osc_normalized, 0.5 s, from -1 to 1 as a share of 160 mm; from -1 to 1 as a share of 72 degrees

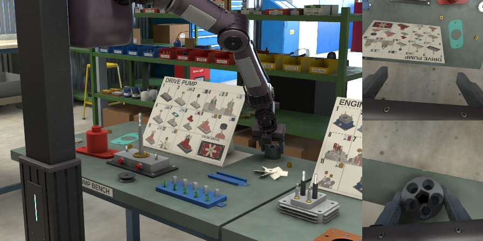R 648 -289 33, 55 17 -82, 30 -95 0, 61. L 505 89 550, 0 0 -100, 0 100 0, 110. Base. Camera -911 -1269 574, 72 66 -23, 68 -74 -1

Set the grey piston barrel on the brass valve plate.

[0.002, -0.004, 0.032, 0.000, 0.000, 0.000, 0.15, 0.002, -0.001, -0.001, 0.000, 0.000, 0.000, -1.00, 0.000, 0.000, 0.000]
